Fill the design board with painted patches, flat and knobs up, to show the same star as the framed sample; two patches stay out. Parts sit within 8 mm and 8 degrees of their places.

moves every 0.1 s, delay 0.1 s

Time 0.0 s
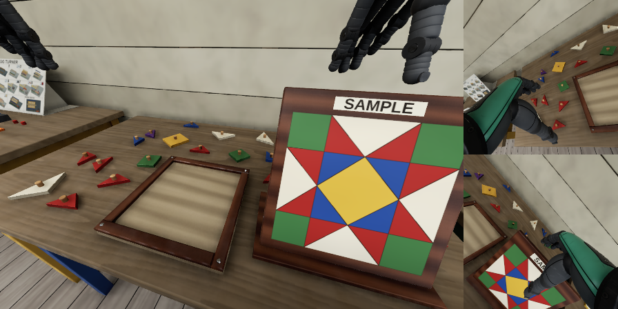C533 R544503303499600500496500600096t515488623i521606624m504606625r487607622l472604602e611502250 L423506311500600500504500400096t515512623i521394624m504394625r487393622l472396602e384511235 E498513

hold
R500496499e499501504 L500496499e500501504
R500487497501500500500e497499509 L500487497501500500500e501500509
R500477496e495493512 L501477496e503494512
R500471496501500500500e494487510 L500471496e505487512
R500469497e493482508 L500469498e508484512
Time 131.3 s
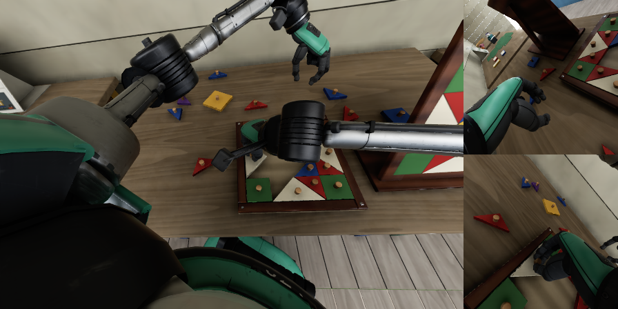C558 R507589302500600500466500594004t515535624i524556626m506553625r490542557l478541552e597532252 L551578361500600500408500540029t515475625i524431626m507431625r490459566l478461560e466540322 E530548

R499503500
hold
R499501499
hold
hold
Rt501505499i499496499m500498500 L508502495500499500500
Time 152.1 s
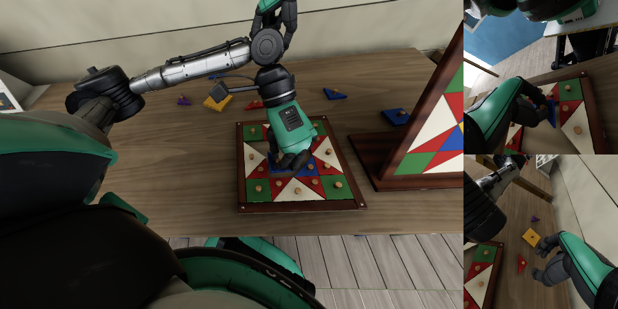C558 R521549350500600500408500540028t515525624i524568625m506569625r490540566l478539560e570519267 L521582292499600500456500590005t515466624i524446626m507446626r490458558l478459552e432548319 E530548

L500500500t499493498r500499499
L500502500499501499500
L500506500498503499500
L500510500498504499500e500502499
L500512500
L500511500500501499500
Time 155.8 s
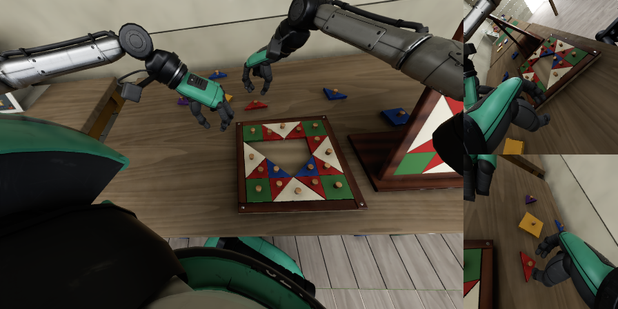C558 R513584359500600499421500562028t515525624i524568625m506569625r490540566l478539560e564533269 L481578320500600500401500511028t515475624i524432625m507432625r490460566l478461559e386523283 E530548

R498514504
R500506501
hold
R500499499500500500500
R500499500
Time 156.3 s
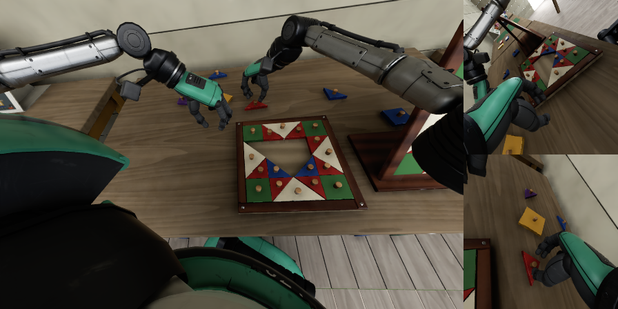C558 R513588360500600500423500564028t515525624i524568625m506569625r490540566l478539560e563535269 L481578320500600500401500511028t515475624i524432625m507432625r490460566l478461559e386523283 E530548

hold
hold
hold
R501506499t500501500i500499500m500498500
R502512498t500503500i500497500m500496500
R502514498m500496500
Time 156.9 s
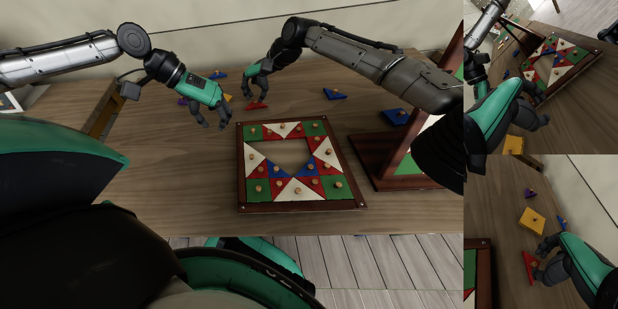C558 R513590360500600500423500564026t515526624i524567625m506567625r490540566l478539560e563536269 L481578320500600500401500511028t515475624i524432625m507432625r490460566l478461559e386523283 E530548

R501510498t500503500i500496500m500496500
R500505499t500503500i500496500m500496500
Rm500496500
Rt500503500i500496500m500496500
Ri500496500m500496500
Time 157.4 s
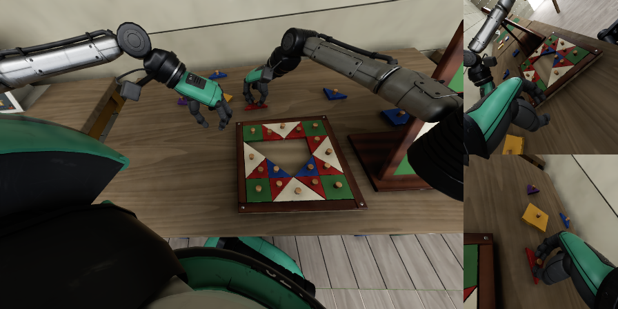C558 R513593360500600500423500564016t515530624i524562625m506561625r490540566l478539560e564538268 L481578320500600500401500511028t515475624i524432625m507432625r490460566l478461559e386523283 E530548

Rt500503500i500496500m500496500
Rt500503500i500496500m500496500
Ri500496500m500495500
R500498500t500503500i500496500m500495500
R500492500t500498500i500496500m500501500
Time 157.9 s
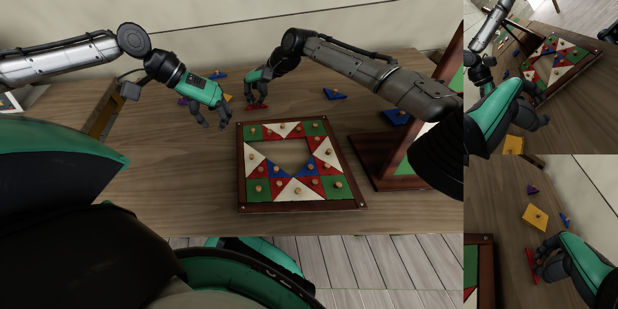C558 R513593360500600500423500564008t515533624i524556625m507556626r490540566l478539560e564538268 L481578320500600500401500511028t515475624i524432625m507432625r490460566l478461559e386523283 E530548

R500484499i500495500
R500478494500503500500t500501500i500498500m500498499
R500476487500507500500t500506499i499499499m500495499r500500499l501500499
R500475475500513500500t500508499i499500499m500494499r500500497l501500497
R499475464500519500500t500508498i499499499e543463483
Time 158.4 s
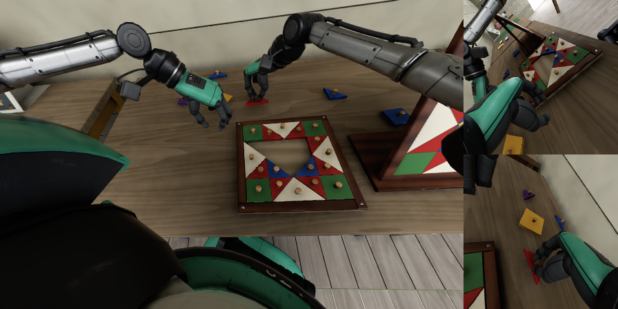C558 R513583355500600500429500571006t515533624i524553625m507555626r490540565l479539558e573531266 L481578320500600500401500511028t515475624i524432625m507432625r490460566l478461559e386523283 E530548

R499483452500524500500i499497499m499495498r500500497
R498493444499528501500r500500497l501500498
R497499440499530501500l501501498
R497500441499530500500r500500497l500501498
R497500445499528500500 L500500500
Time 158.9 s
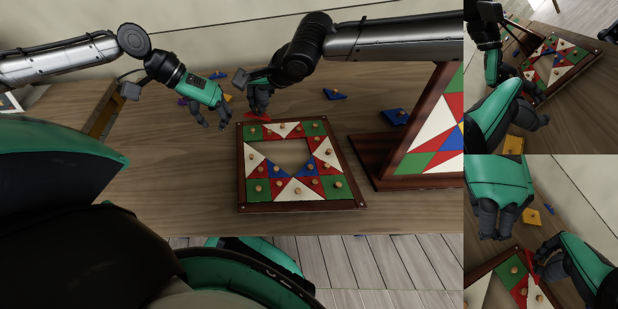C558 R512579328500600501469499595005t515534624i523553625m506555626r490540561l479540555e588512256 L481578320500600500401500511028t515475624i524432625m507432625r490460566l478461559e386523283 E530548

R498501452499525500500r500501498l500500498e501481493
R499504464499519500500
R499508476499513499500
R499508487499507499500i500498499r500501499l500501499
hold
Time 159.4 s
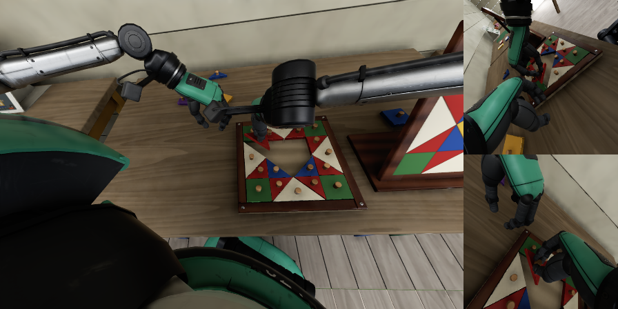C558 R512582312500600500498500600005t515534624i523553625m506555626r490541559l479540553e588508255 L481579320500600500401500511028t515475624i524432625m507432625r490460566l478461559e386523283 E530548

hold
Rt499506498m500495497r499501499
hold
hold
hold
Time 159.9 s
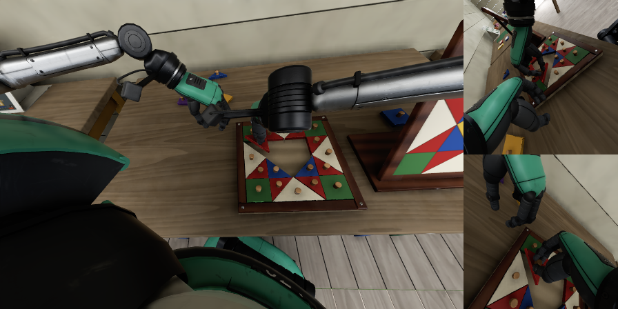C558 R512582312500600500498500600005t515534624i524553624m506554625r490542557l478541552e588508255 L481579320500600500401500511028t515475624i524432625m507432625r490460566l478461559e386523283 E530548

R499500500
hold
hold
R500500500
Rt499507499i500499500
hold
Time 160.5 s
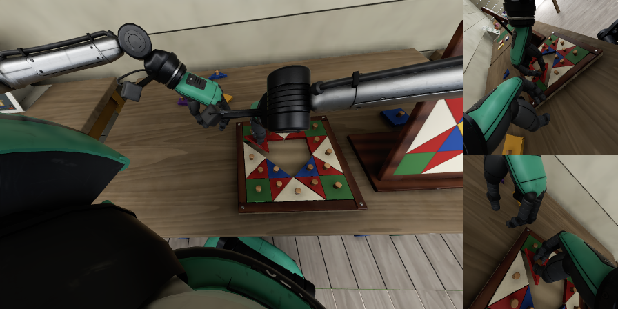C558 R512582312500600500498500600005t515534624i524553625m506554625r490542557l478541552e588508255 L481579320500600500401500511028t515475624i524432625m507432625r490460566l478461559e386523283 E530548

R500502499502501499500
R499506498506503496500
R498509498508504495500
R498510498
R499511499502501498500
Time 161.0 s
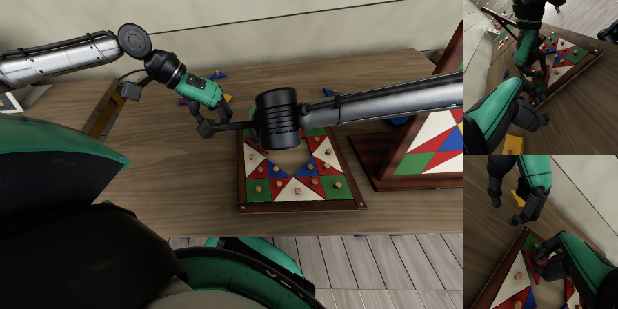C558 R511585312505600508502492600005t515534625i524553625m506555625r490542557l478541552e585508257 L481579320500600500401500511028t515475624i524432625m507432625r490460566l478461559e387523283 E530548

R500510500
R499509501
R498507502
R497506502
R497504501
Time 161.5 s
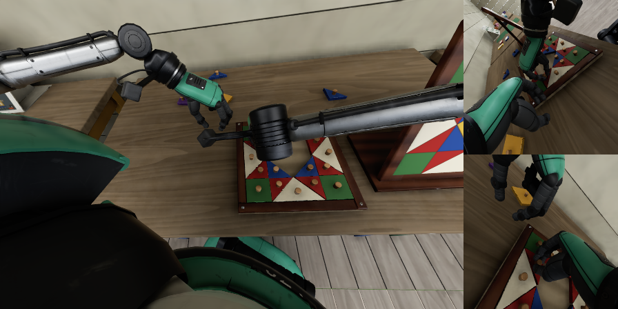C558 R511589312506599508502492600005t515534625i524553625m506555625r490542557l478541552e583511259 L481579320500600500401500511028t515475624i524432625m507432625r490460566l478461559e386523283 E530548

R498503501e498498501
Le500503500
hold
hold
hold
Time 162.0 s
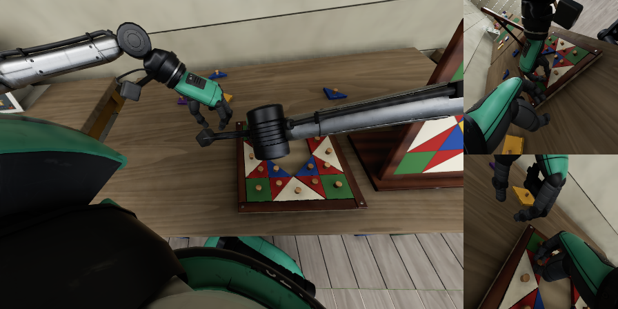C558 R510589312506600508502492600005t515534625i524553625m506554625r490542557l478541552e582510259 L481578320500600500401500511028t515475624i524432625m507432625r490460566l478461559e386524283 E530548

Rt499505498i499500500m500496499
R500503500t500502500i499500500m500499500
Rt500499500i500501500m500501500
Rt500499500i501501500m500502500
Rt500498500i501502500m500503500
R500501500t500497500i500503500m500503500
R500492500t500493500i500508500m500508500r500500501l500500501
R501482499t501487500i500513500m500514500r500500502l500500503
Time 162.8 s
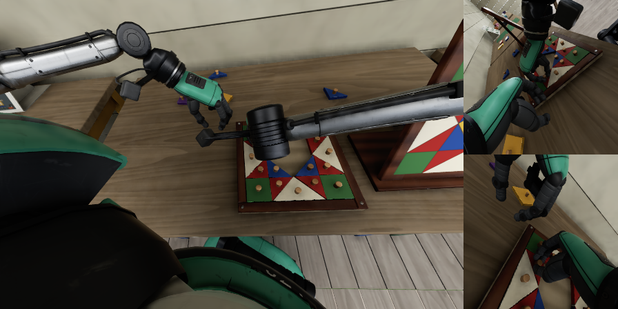C558 R510589312506600508502492600009t514532624i524556625m506557625r490542557l478541552e583510259 L481578320500600500401500511028t515475624i524432625m507432625r490460566l478461559e386524283 E530548

R505476496500498501500t501491500m500511500r501497504l500499503e510485489
R510479491498494502500t500498500m500506500r500499506l500499503
R523487482497489502500t500502500r500499505l500500503
R534496472496484502500m500499500l500500502 L502500500
R544499465496480502500r500500502e553499447 L512501505500496500500
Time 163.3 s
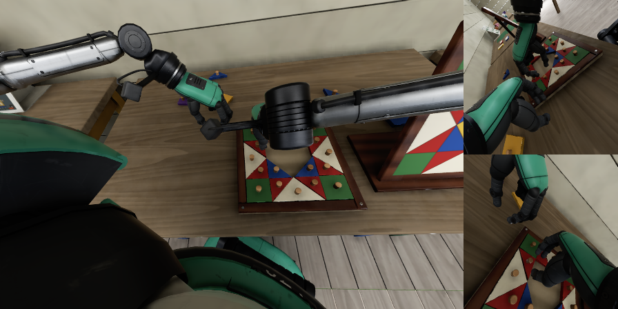C558 R516581307503600506492495600029t515524624i524568625m506569625r490540564l478540557e596506249 L481579320500600500401500511028t515475624i524432625m507432625r490460566l478461559e387524283 E530548

R548499461496477502500r500500502l501500501e553499434 L524502510500492500500
R549500458496476501500l501500501e548502426 L538504516500487500500
R549501458496475501500e539507422 L549505521500484500500
R549499459497475500500l500499501 L560504526501480500500
R549498459498476500500 L567503529501477500500
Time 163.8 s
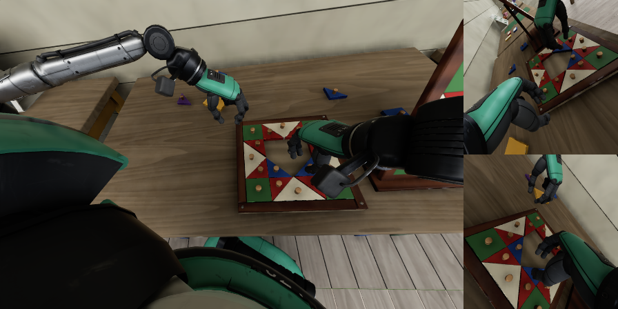C558 R542581286501600500450500587028t515525624i524568625m506568625r490540566l479540558e617508212 L501581329499600499401499488028t515475624i524432625m507432625r490460566l478461559e398535300 E530548

R548497459499476500500e515537418 L571501530501476500500e561527547
R548496459499476500500l501500501 L572500530501476500500
R545496461499477501500 L571499530501476500500
R540495466499479501500 L570499530501476500500
R532496473499483500500 L570499531502476500500
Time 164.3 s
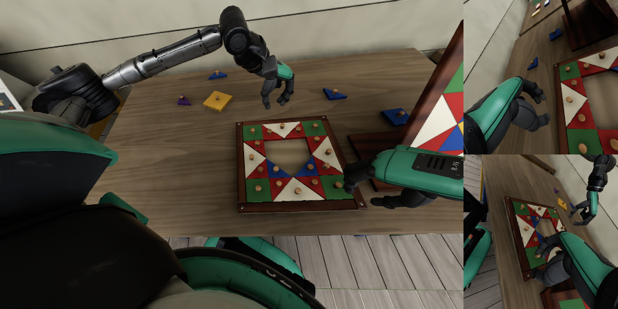C558 R563579268500600501423499564028t515525624i524568625m506568625r490540566l479539560e619525177 L532581343499600498412499453028t515475624i524432625m507432625r490460566l478461559e432546319 E530548

R524497480499487500500 L571500531502476500500
R513499489 L571500531502476500500e582494503
L569501530502476499500e583489495
R501500499 L564507528502478499500
L555515524501480499500
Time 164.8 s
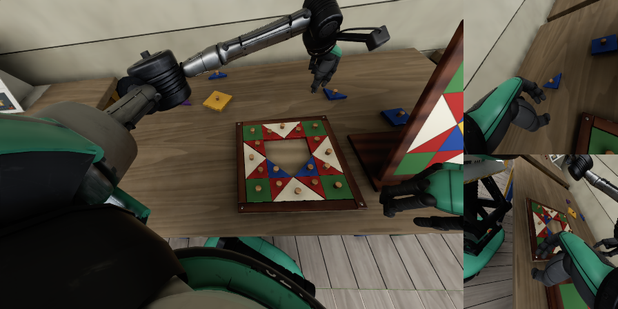C558 R571578261499600501415499552028t515525624i524568625m506568625r490540566l479539560e617528171 L567582358500600499437499422028t515475624i524432625m507432625r490460566l478461559e473543319 E530548

L541520518501485500500
L527519512502490500500
L513512507
hold
L499500502
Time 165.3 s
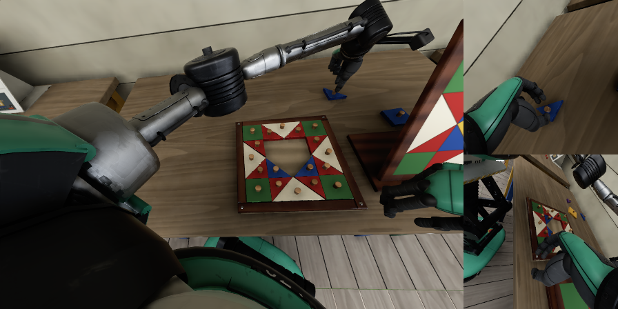C558 R571579261499600500415499552028t515525624i524568625m506568625r490540566l479539560e617528171 L583589364499600499453499412028t515475624i524432625m507432625r490460566l478461559e492542311 E530548

hold
hold
L500500500
L500501500500499500500t500498500i500502500m500502500
L498507500t500496500i500505500m500505500
L497513499t500496500
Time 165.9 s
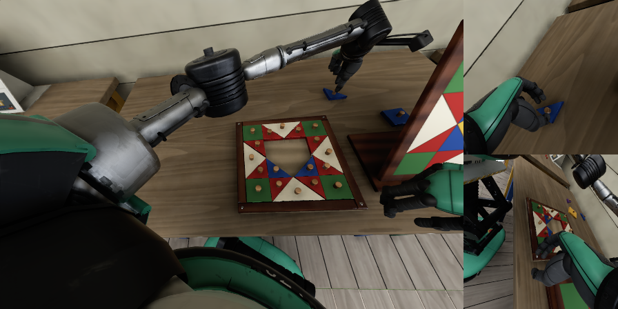C558 R571579261499600500415499552028t515525624i524568625m506568625r490540566l479539560e617528171 L583590365500600500454500411026t515474624i524433625m507433625r490460566l478461559e492543311 E530548

L497514500t500496500i500505500m500505500
L499511500t500496500i500505500m500505500
Li500505500m500505500
L500502499t500497500i500505500m500505500
Lt500496500i500505500m500505500
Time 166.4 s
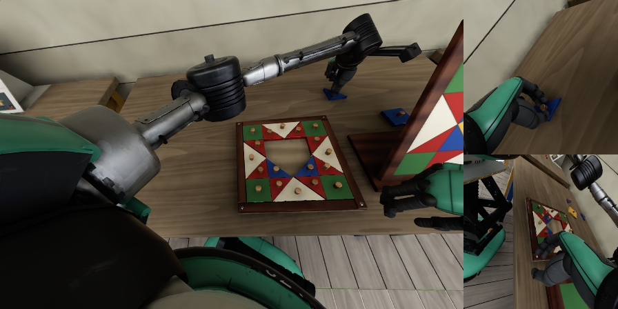C558 R571579261499600500415499552028t515525624i524568625m506568625r490540566l479539560e617528171 L582595365500600500454500411012t515468624i524440625m507441625r490460566l478461559e491545311 E530548

Li500505500m500505500
Lt500496500i500505500m500505500
Lt500501500m499500500
Lt500495499i499502499m499502499
L500499500t500491497i499502498m499503498r500500497l501499498
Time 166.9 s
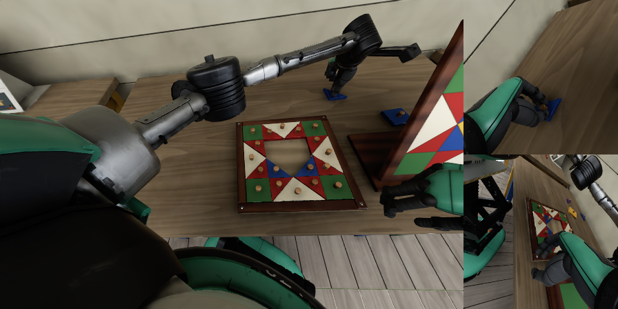C558 R571579261499600500415499552028t515525624i524568625m506568625r490540566l479539560e617528171 L582595365500600500454500411007t515467625i524446626m506444626r490460566l478461559e491545311 E530548

L500492500
L499484500500501500500t500493498i499503499m500504498l501500497
L494477498500504500500i499504499r500500497l500500498
L488475495500507500500l500500498
L476474490500513500500r500500497l500500498e460497521
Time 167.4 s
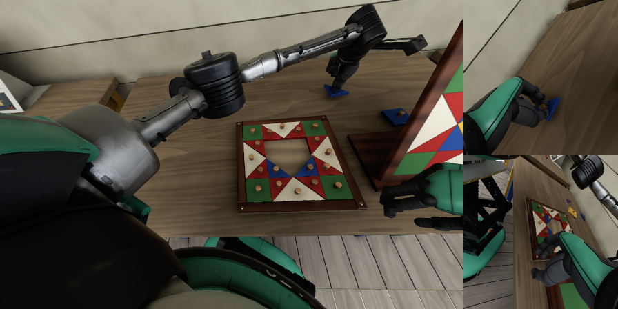C558 R571579261499600500415499552028t515525624i524568625m506568625r490540566l479539560e617528171 L581589364500600500451500413005t515465624i523445625m506445625r490460562l479461556e487543314 E530548

L466476484500520500500t500493498r500499497l500499498e446499523
L455484479499527500500l500499498
L451493474499531500500l500499498
L450500470499533500500r499499498
L452501467499533500500
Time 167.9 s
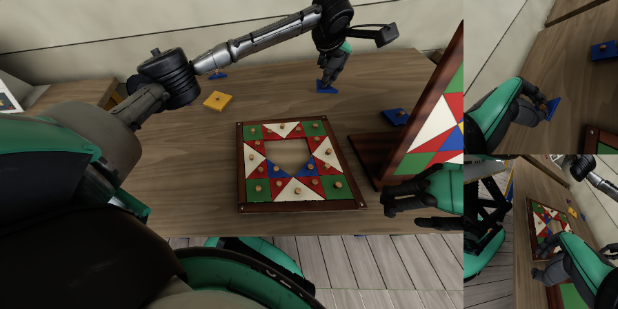C558 R571579261499600500415499552028t515525624i524568625m506568625r490540566l479539560e617528171 L562581355500600501421501439005t515465624i524445625m506445625r491459559l479459553e457546322 E530548

L454500465499534500500
L455500463499534501500e450501495
L457500461499534501500e456498493
L459500459499533501500
L462500456499533500500
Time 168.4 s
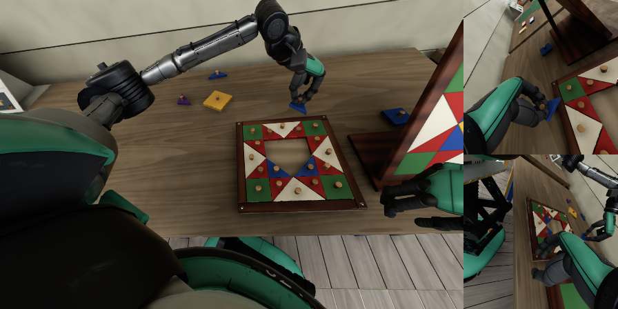C558 R571578261499600500415499552028t515525624i524568625m506568625r490540566l479539560e617528171 L539581336500600501400500492005t515465624i524445625m506445625r490458557l478459553e432547319 E530548

L464500455498533500500
L469500456498531501500
L474501460499527501500
L481505468499521501500
L487508478499515500500
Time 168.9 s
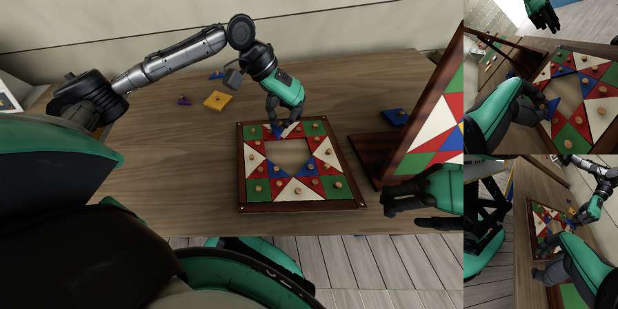C558 R571579261499600500415499552028t515525624i524568625m506568625r490540566l479539560e617528171 L524581316500600501409500541005t515465624i524445625m506445625r490458557l478459553e422548315 E530548

L493507489499508500500
hold
L500500499
hold
hold
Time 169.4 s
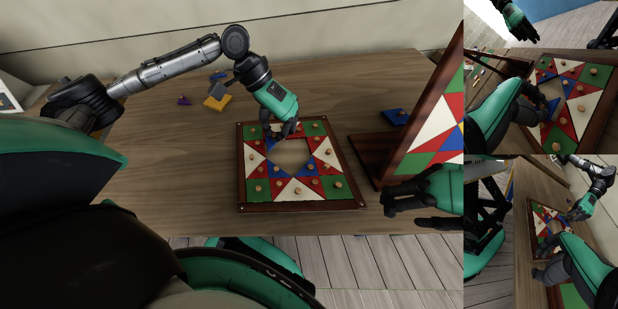C558 R571579261499600500415499552028t515525624i524568625m506568625r490540566l479539560e617528171 L521583311500600500414500550005t515465624i523445625m506445625r490458557l478459553e421548314 E530548

L500504500498502500500
L500508500498503500500
L500511500498503500500
L500511500e500501500
L500510500e499500500
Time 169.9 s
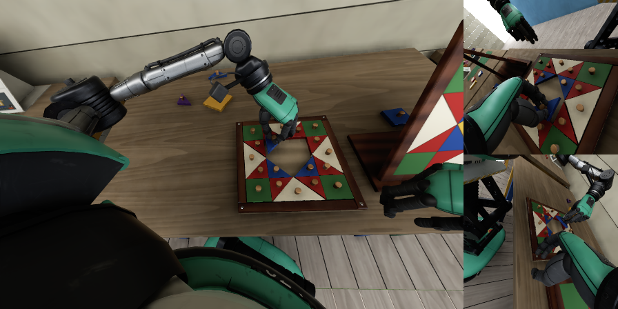C558 R571579261499600500415499552028t515525624i524568625m506568625r490540566l479539560e617528171 L521586311500600498415501553005t515465624i523445625m506445625r490458557l478459553e421550314 E530548

L500509500
L498508501
L497507502
L497505503
L498503502
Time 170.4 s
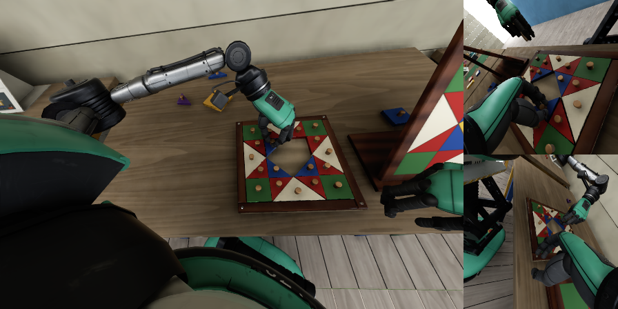C558 R571578261499600500415499552028t515525624i524568625m506568625r490540566l479539560e617528171 L520590312500600498415501553005t515465624i524445625m506445625r490458557l478459553e420550313 E530548

hold
hold
L499501500t500494499i500503499m500503499
Lt500498500i500501500m500501500
Lt500501500i500499500m500499500
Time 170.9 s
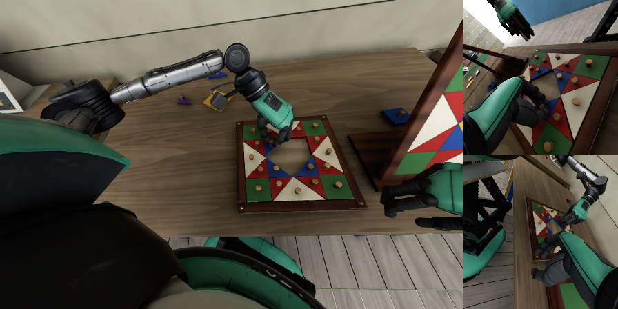C558 R571578261499600500415499552028t515525624i524568625m506568625r490540566l479539560e617528171 L520591312500600498415501553005t515465624i524445625m506444625r490458557l478459553e420550313 E530548

L500501500t500502500i499499500m500499500
Lt500503500i499498500m500498500
L500500500t500504500i500498500m500497500
L500491500t500507500i500493500m500492500r500500501l500500501
L499481501t500513500i500487499m500487499r500502503l500501504
L497475505500498500500t500508500i500489499m500490499r500501506l500501503
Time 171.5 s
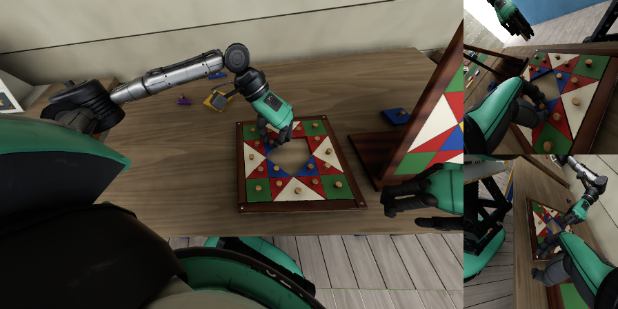C558 R571578261499600500415499552028t515525624i524568625m506568625r490540566l479539560e617528171 L520589312500600498415501553016t515470624i524439626m506438625r490458558l478459553e420549314 E530548

L494476512501495500500t500503500i500494500m500495500l500500503
L488484527501489500500r500500504l500500503
L481491542500483500500l501500502
L476497554500479500500i500501500m500501500r500500502
L474498559501477500500r500500502l501500501
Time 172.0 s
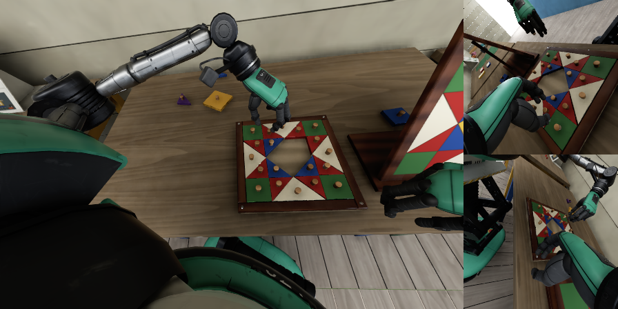C558 R571578261499600500415499552028t515525624i524568625m506568625r490540566l479539560e617528171 L514581325500600498407501538029t515475624i523431625m506431625r490460564l478460558e414545311 E530548

L473500562501476500500e486489493
L472500562501475500500
L472499563501475501500l500501501
L472500562501475501500
L473500563501476500500
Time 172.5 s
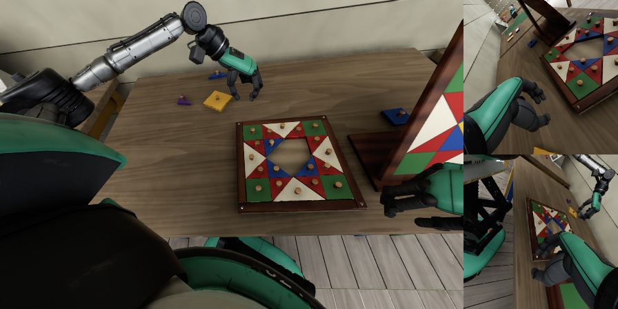C558 R571578261499600500415499552028t515525624i524568625m506568625r490540566l479539560e617528171 L501581356500600499400500496028t515475624i524432625m506432625r490460566l479461559e410542309 E530548

L473500562501475500500
L473499562501475500500
L473499562501475500500
L473499563501476500500
L474501562500476501500e524496514
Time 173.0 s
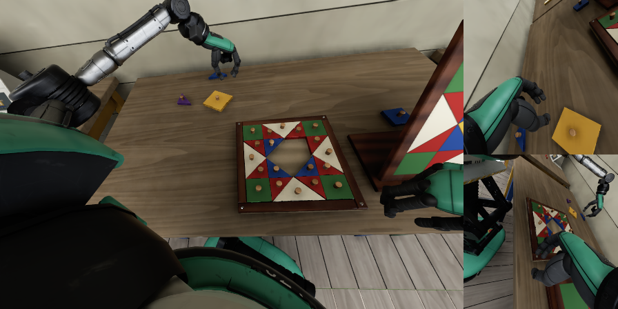C558 R571578261499600500415499552028t515525624i524568625m506568625r490540566l479539560e617528171 L486581387500600499411500455028t515475624i524432625m506432625r490460566l478461560e415542313 E530548

L476508557501478501500
L479515549501480501500
L485520536501485500500
L491517525501490500500
L496511512
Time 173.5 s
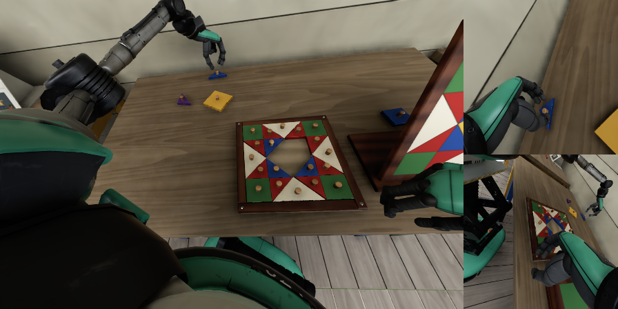C558 R571578261499600500415499552028t515525624i524568625m506568625r490540566l479539560e617528171 L475588412501600499431499428028t515475624i524432625m506432625r490460566l478461560e427542318 E530548

L499504504
L501501500501500501500
L501500500
hold
L500503500t500496500i500505500m500505500
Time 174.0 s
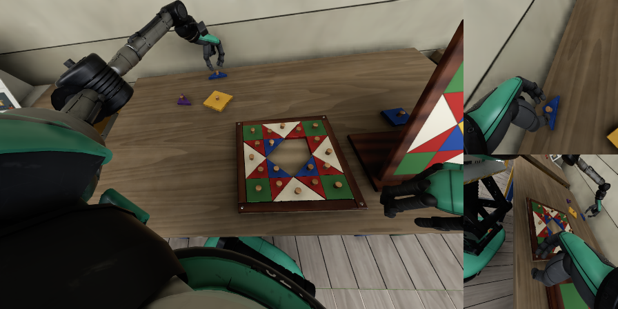C558 R571578261499600500415499552028t515525624i524568625m506568625r490540566l479539560e617528171 L475589413500600500432499427028t515475624i524432625m506432625r490460566l478461560e429543319 E530548

L500511499
L500516498t500496500i500505500
L500514499t500496500i500505500m500505500
L499509500t500496500i500505500m500505500
Li500505500m500505500
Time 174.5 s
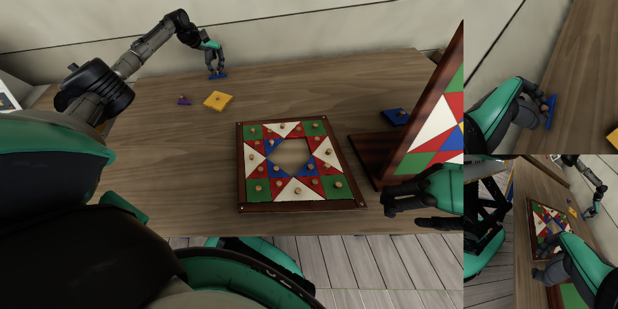C558 R571578261499600500415499552028t515525624i524568625m506568625r490540566l479539560e617528171 L475594413500600500432499427017t515470624i524438626m506438625r490460566l478461560e429545318 E530548

Lt500496500i500506500m500505500
L500500499t500496500i500506500m500505500
Lt500496500i500506500m500505500
Lt500501500i500503500m500505500
Lt500496499i499503499m500501499r500500499
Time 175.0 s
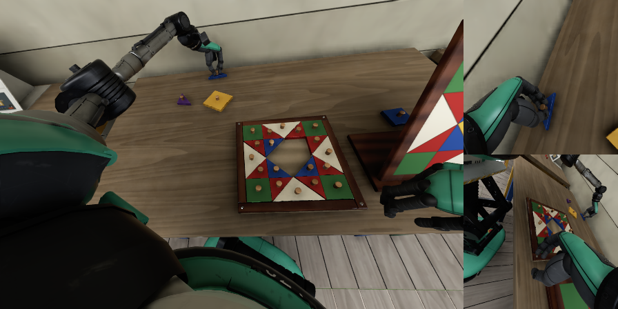C558 R571578261499600500415499552028t515525624i524568625m506568625r490540566l479539560e617528171 L475595413500600500432500427007t515467625i524445626m506445626r490460566l478461560e428545318 E530548

Lt500492497i499503498m500502498r500500497l501499498
L500496500t501490497m500501498
L500487500t501490498i499504499m500503499r500500497l501500497
L502479497i499505499r500500497l500500498
L506476491501502500500t501493498i499506498m499504498l500500498
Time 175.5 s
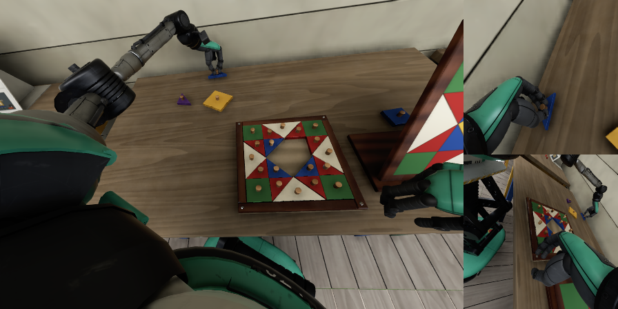C558 R571578261499600500415499552028t515525624i524568625m506568625r490540566l479539560e617528171 L475592413500600500432499427005t515465624i524445626m507445625r490460563l479461557e428544318 E530548

L513476479500505500500r500500497l500500498
L520475467500508500500
L529479455499512500500m500503499r500499497l501499498e476493489
L536489445500514500500
L540497439499516500500
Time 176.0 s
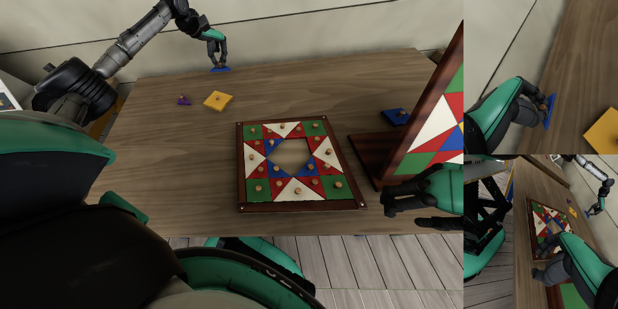C558 R571578261499600500415499552028t515525624i524568625m506568625r490540566l479539560e617528171 L485581398499600501423500436004t515465624i524446626m506446625r490460559l479460554e418541314 E530548

L540501436499516500500r500499499l500499499
L540500436499516500500
L541500436499516500500
L542500436499517500500
L542500437499517499500e506502503
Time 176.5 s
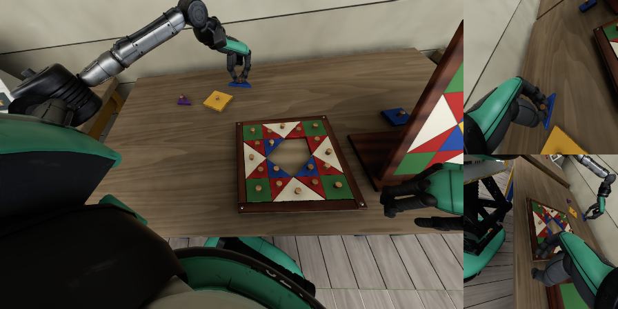C558 R571578261499600500415499552028t515525624i524568625m506568625r490540566l479539560e617528171 L505581367499600501409500459004t515465624i524446626m506446625r490458558l479459553e414542312 E530548

L541501437499516500500
L540500437499516500500
L541500436499516500500
L541500437499516500500
L539500440499516500500e529506512
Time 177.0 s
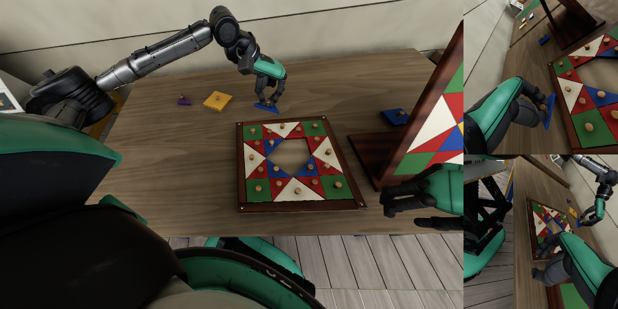C558 R571579261499600500415499552028t515525624i524568625m506568625r490540566l479539560e617528171 L525581335499600500401499485004t515465624i524446626m506446625r490458558l479459553e422546316 E530548

L535500445500515500500
L529502454500512499500
L522506466499508499500
L513507480499505500500
L505504491
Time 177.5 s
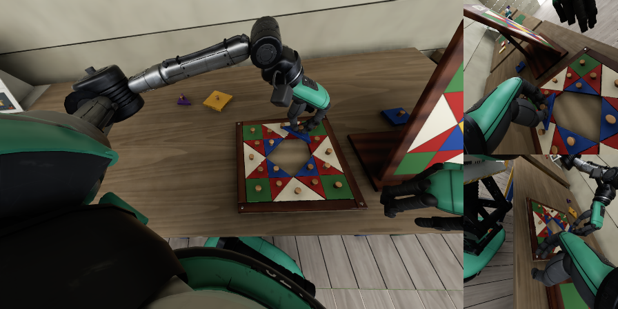C558 R571578261499600500415499552028t515525624i524568625m506568625r490540566l479539560e617528171 L540582312500600500400500506004t515465624i524446626m506446625r490458558l479459553e434549319 E530548

hold
hold
L500504500498500498500
L500508501497501497500
L499511501497501498500
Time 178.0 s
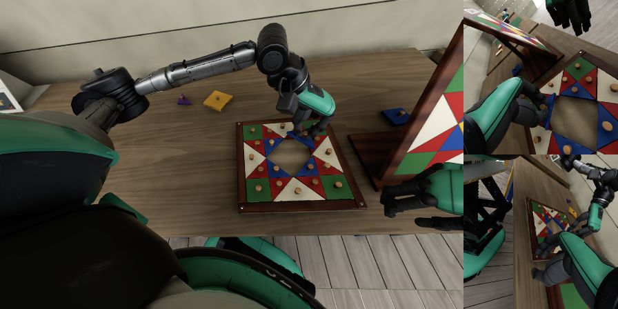C558 R571578261499600500415499552028t515525624i524568625m506568625r490540566l479539560e617528171 L541584311501600498400501508004t515465624i524446626m506446625r490458558l479459553e433550319 E530548

L499511500
L499510500
L500509500
L501508501
L502507502
